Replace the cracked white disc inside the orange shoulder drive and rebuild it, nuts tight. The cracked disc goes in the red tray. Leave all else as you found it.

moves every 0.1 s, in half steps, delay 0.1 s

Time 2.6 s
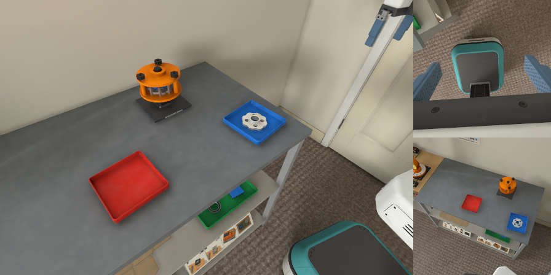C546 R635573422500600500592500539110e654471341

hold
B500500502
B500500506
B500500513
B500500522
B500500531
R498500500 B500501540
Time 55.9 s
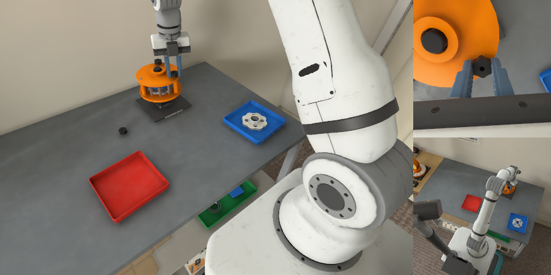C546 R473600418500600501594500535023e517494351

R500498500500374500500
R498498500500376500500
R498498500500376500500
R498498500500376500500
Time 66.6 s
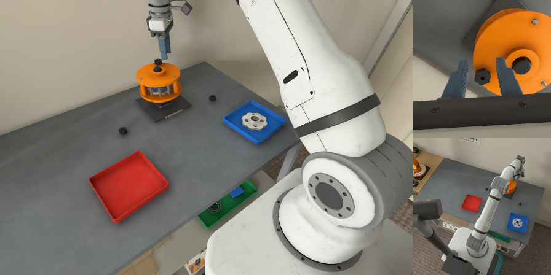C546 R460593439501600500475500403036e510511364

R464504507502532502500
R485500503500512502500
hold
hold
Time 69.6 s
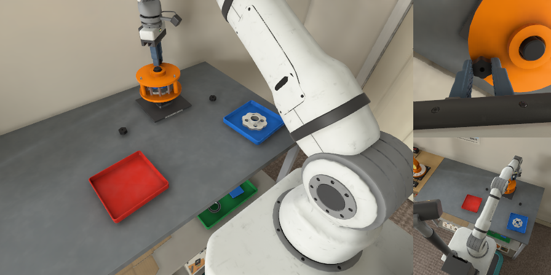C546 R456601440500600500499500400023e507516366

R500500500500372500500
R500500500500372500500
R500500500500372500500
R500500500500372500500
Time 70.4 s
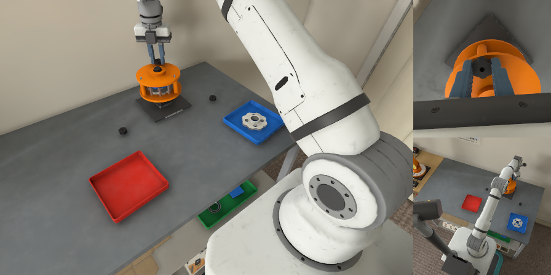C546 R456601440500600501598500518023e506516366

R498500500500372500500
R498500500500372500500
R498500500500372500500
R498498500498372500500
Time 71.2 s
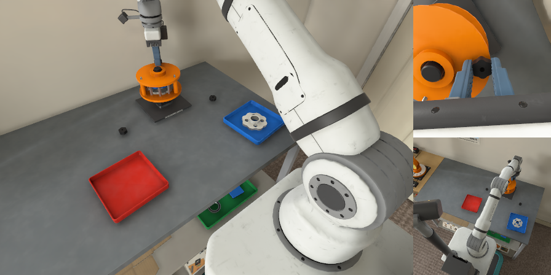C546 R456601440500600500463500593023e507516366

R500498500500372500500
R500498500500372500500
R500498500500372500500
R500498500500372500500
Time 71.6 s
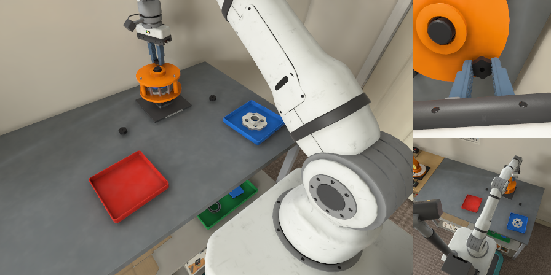C546 R456601440500600500409500541023e507516366

R500498500500382500510
R500498500500428500509
R500498500500488500500
R500500500500554500500
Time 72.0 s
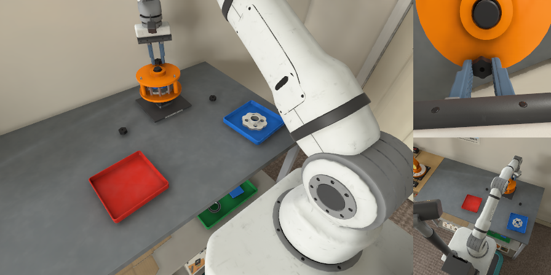C546 R456601440500600501405500468029e507516366

R500500500500598500500
R500500500500620500500
R500500500500624500500
R500500500500624500500
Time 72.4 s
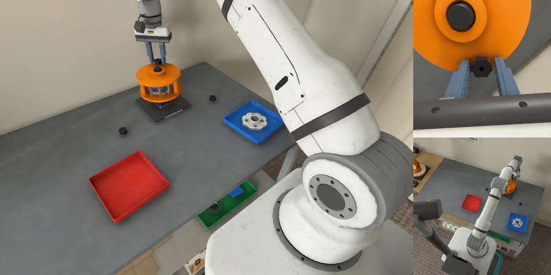C546 R456601440500600501405500532032e507516366

R500500500500624500500
R500500498500626500500
R500500498500626500500
R500498500500624500500
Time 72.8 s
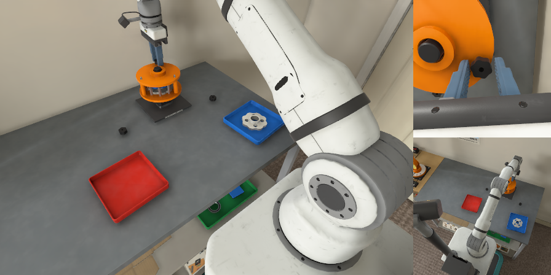C546 R455601440500600501453499588032e506516366

R500498500500624500500
R500500500500624500500
R500500500500626500500
R500500500500624500500
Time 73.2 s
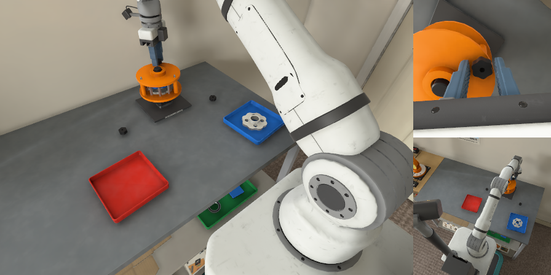C546 R455601440500600501536499593032e506516366

R502500500500624500500
R502500498500624500500
R502498500500626502500
R500498500500626502500
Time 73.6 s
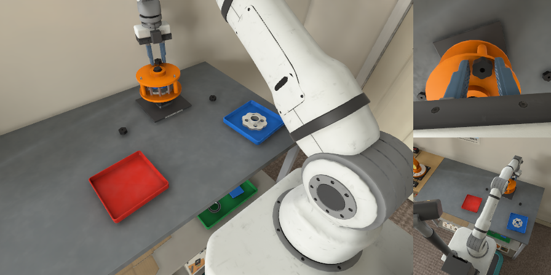C546 R456601440501600500594499534032e506516366

R500498500500624500500
R500500498500624500500
R500500498500624500500
R500500500500626500500
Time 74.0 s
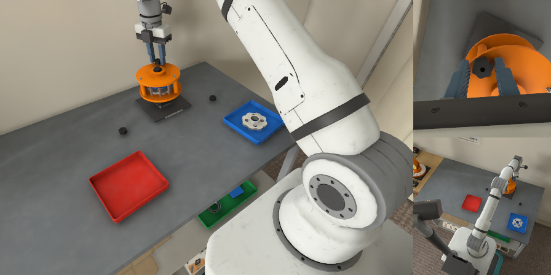C546 R456601440500600500581500441032e507516366

R500500500500626500500
R500500500500624500500
R500498498500614500468
R500498500500570500500
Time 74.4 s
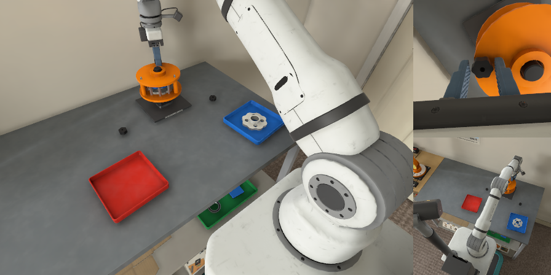C546 R456601440500600500508500400032e507516366

R500500500500512500500
R500500500500446500500
R500500500500402500500
R500500500500380500500
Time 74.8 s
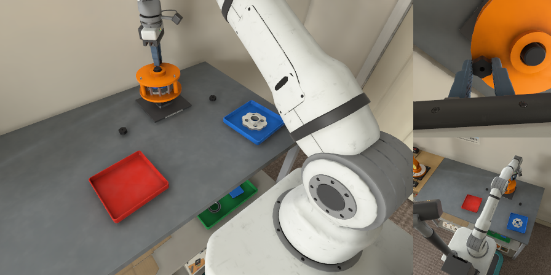C546 R456601440500600500511500401024e506516366

R500500500500376500500
R500500500500374500500
R500500500500374500500
R500500500500374502500
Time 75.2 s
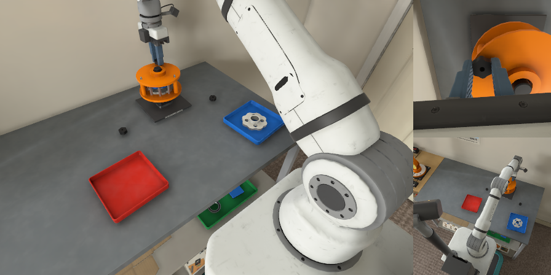C546 R456601440500600500583500444023e506516366

R500500500500376502500
R500498500500376500500
R500498500500376500500
R500498500500374502500
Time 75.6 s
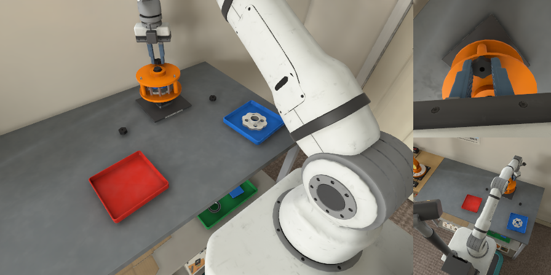C546 R456601440500600500597500526023e506516366

R500498500500374500500
R500498500500376500500
R500498500500376500500
R500498500500376500500
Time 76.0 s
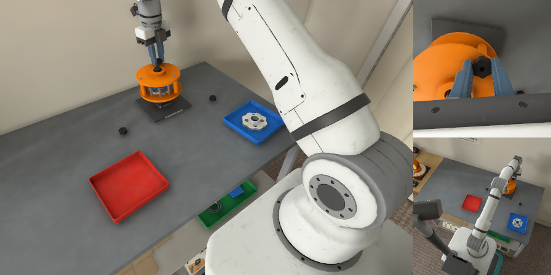C546 R456600440500600501544499590023e507516366

R500498500500374500500
R500498500500374500500
R500498500500374500500
R500498500500376500500
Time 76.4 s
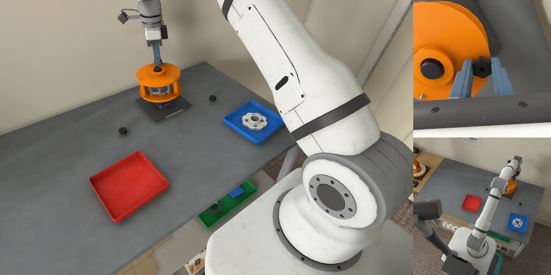C546 R456600440500600501470499595023e507516366

R500498500500376500500
R500498500500376500500
R500498500500374500500
R500498500500374500500
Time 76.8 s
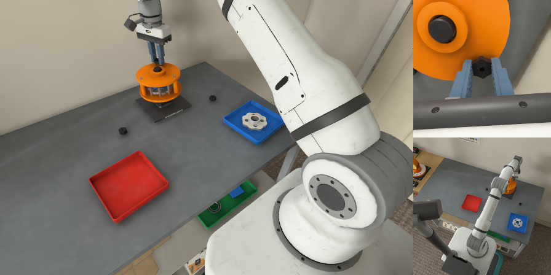C546 R456600440500600500404500529023e507516366

R500498500500384500500
R500498500500424500500
R500498500500468500500
hold
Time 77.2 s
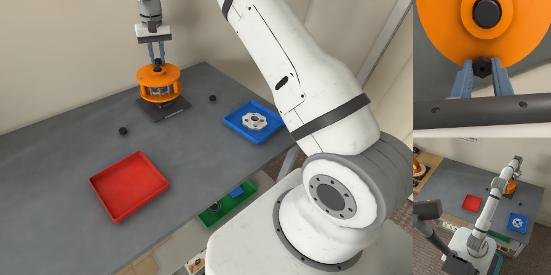C546 R456600440500600500406500465023e507516366

hold
R500498500500508500510
R500498500500522500509
R500498500500560500500
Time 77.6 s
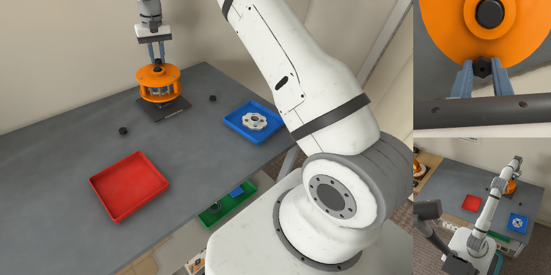C546 R456600440500600500405500470027e507516366

R500500500500596500500
R500500498500620500500
R500500498500624500500
R500500500500624500500
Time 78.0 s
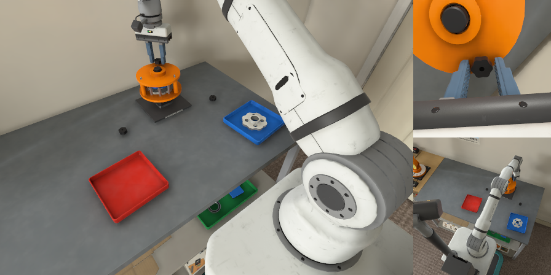C546 R456600440500600501409499542032e507516366

R500500500498624500500
R500500500498626500500
R500500500500626500500
R502500500500624498500
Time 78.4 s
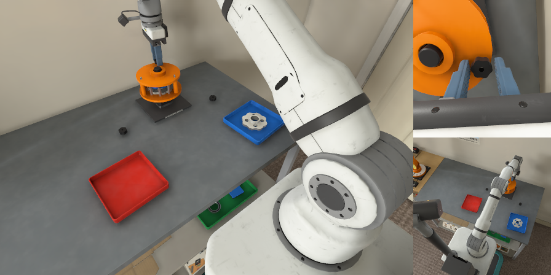C546 R456600440500600500463500593032e507516366

R500498498500624500500
R500498498500624500500
R500498498500626500500
R500500500500624500500
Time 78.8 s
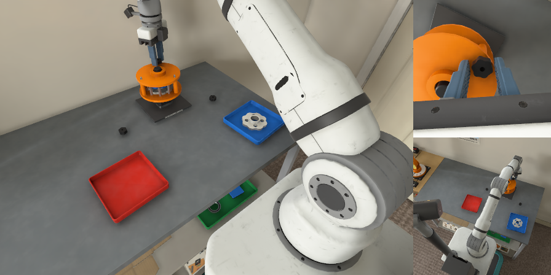C546 R456600440500600500555500583032e507516366

R500502502500624500500
R500500500500624500500
R500498500500626500500
R500498498500626500500
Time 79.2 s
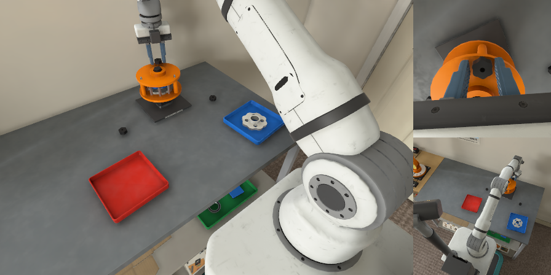C546 R455600440500600500599500512032e506516366

R500500500500624500500
R500500500500624500500
R500500500500624500500
R502498500500626500500
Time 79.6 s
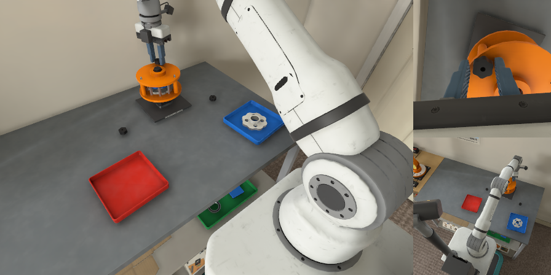C546 R455600440500600500574500433032e506516366

R502498500500626500500
R500500500502624500500
R500500498502614500468
R500498498500568500500
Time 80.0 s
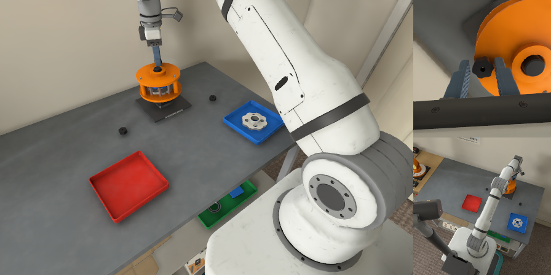C546 R456600440500600500499500400029e507516366

R500498500500512500500
R500498500500448500500
R500498500500402500500
R500498500500380500500
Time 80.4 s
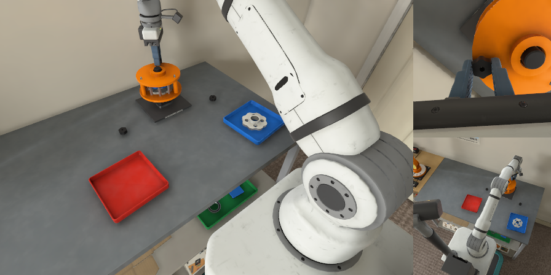C546 R456600440500600500521500402023e507516366

R500498500500374500500
R500498500500376500500
R500498500500376500500
R500498500500376500500
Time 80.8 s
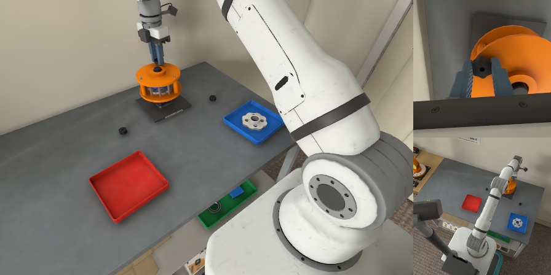C546 R456600440500600500582500443023e507516366

R500498500500374500500
R500498500500374500500
R500498500500374500500
R500498500500376500500
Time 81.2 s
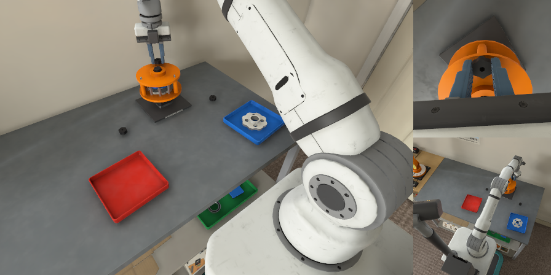C546 R456600440500600501593500536023e507516366

R500498500500376500500
R500498500500376500500
R500498500500374500500
R500498500500374500500
